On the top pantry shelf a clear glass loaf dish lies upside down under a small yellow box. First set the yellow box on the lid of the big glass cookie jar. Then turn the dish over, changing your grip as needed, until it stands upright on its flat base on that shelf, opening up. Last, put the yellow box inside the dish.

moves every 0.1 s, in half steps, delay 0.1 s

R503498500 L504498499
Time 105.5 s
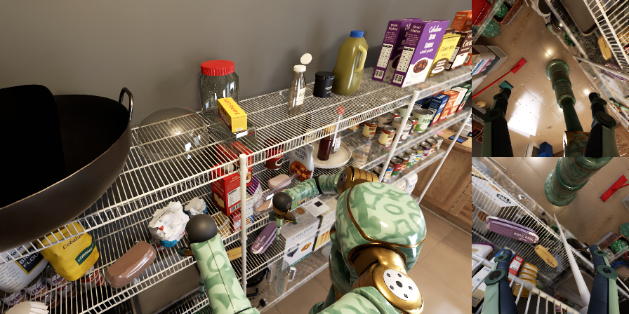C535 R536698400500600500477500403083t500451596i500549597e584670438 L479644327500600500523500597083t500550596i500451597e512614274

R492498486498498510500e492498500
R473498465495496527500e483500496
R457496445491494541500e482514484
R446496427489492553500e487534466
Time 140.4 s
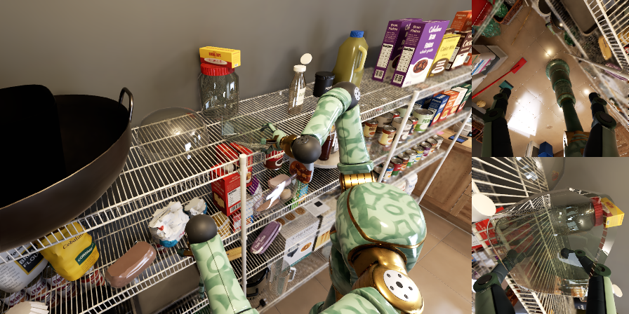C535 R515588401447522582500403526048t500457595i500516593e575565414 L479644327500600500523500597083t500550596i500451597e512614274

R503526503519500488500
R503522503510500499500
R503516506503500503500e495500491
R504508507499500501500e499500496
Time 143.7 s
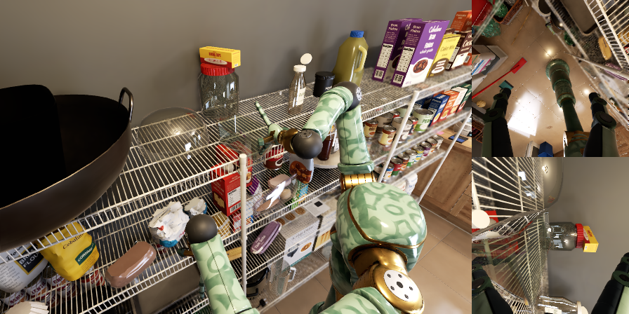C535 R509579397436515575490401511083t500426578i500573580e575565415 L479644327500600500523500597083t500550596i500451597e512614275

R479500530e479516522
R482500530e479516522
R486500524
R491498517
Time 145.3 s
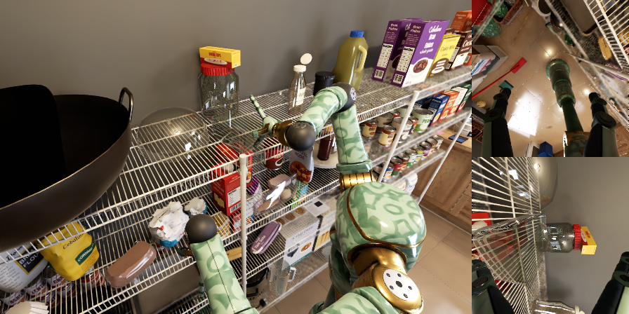C535 R508574399436514576492401512083t500430582i500571582e575565416 L479644327500600500523500597083t500550596i500451597e512614274

R506456492463508531500i500489508
R501478499458510537500i500489507
R504490504455510539500t500505503i500495503
R511496509454510542500t500502501i500492504
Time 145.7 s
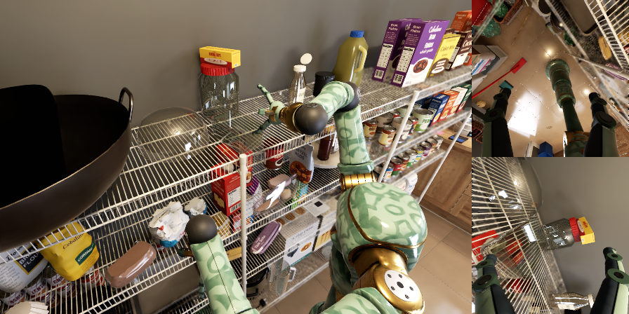C535 R510565396437520575519410540083t500438589i500558592e575564414 L479644327500600500523500597083t500550596i500451597e511614275

R518498511456510544500t500512506i500475508
R519500509459508544500t500503502i500495502e509506516
R522500509460508545500t500518508i500479505
R524500511459510544500t500498500i500512496
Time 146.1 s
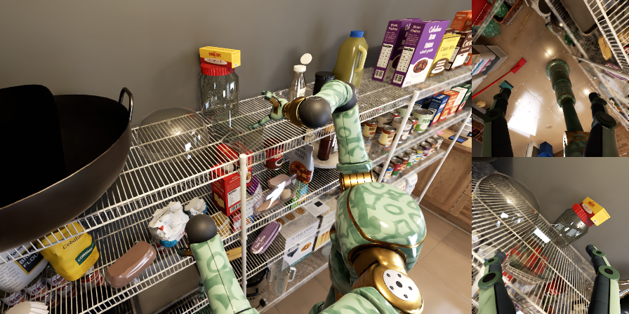C535 R513564397434524572548439564083t500446593i500544597e577566418 L479644327500600500523500597083t500550596i500451597e512614274

R525500509459510544500
R526500511460510545500
R528500510464510541500t500497498
R525500507472508534500
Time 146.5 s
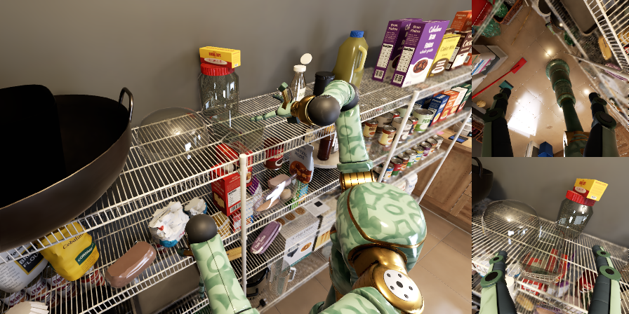C535 R517565400432523569567480572083t500445594i500554594e580568423 L479644327500600500523500597083t500550596i500451597e512614274

R518498505481506523500i500501499
R510498502
hold
R503500500500500500500
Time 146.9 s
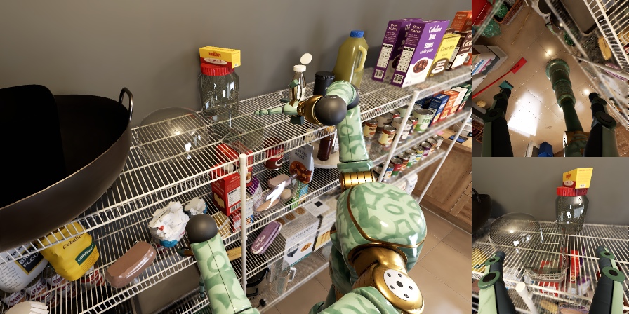C535 R520565400431521569571498571083t500444593i500555593e581569424 L479644327500600500523500597083t500550596i500451597e512614274

hold
hold
R496486522t500506504i500495503
R488470549499500501500t500510504i500489504
R482460571497498500500t500513503i500488503
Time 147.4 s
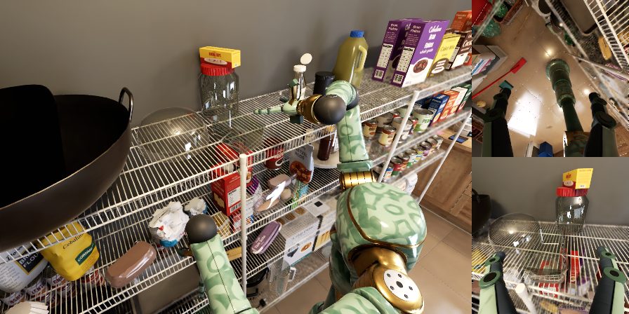C535 R519563402431521569571499571083t500445594i500555594e581569425 L479644327500600500523500597083t500550596i500451597e512614274

R478454585497496500500t500510500i500489501
R478452591499496501500t500507503i500489504
R479452593501496501500t500497500i500499500e490528528
R482452593503494503500t500499499i500500499e482530528
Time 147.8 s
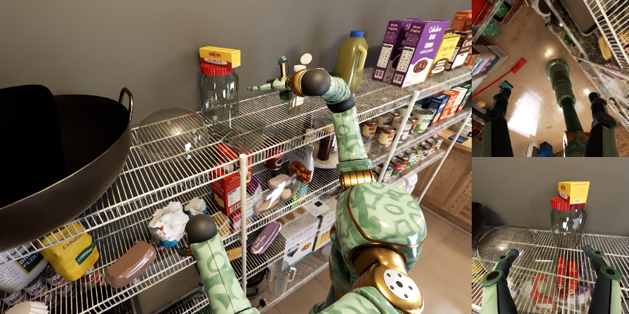C535 R514554420430523567569500572071t500459597i500541597e582574432 L479644327500600500523500597083t500550596i500451597e512614274

R482452593503494503500t500499498i500501498e484524521
R481454591501494501500t500502499
R478458591501492501500t500512501i500482500
R472462591503492503500t500501500i500501500
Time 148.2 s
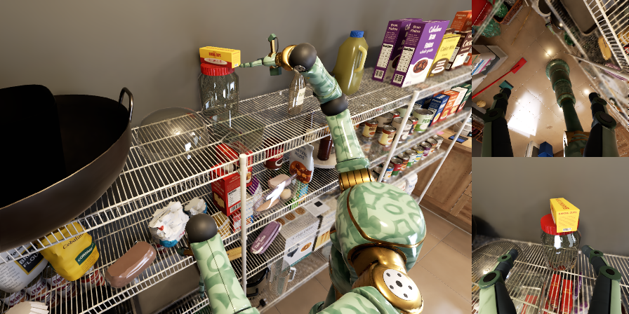C535 R508543444426521564565500576070t500459597i500540597e578580436 L479644328500600500523500597083t500550596i500451597e512614274

R467468588503494503500t500500499i500501500
R460480572t500497499i500507499
R455494555i500501500
R458500537t500505501i500491500
